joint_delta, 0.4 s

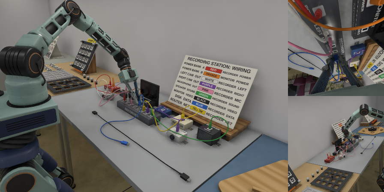R joints -41 58 -35 89 -7 51 112, 560 0 84, 0 -59 -81, 100 0 0, 16. Torso joints 370. Base. Camera -103 -822 533, 61 70 -37, 76 -64 3

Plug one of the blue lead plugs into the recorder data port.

R501512502498503491504485 B500500500
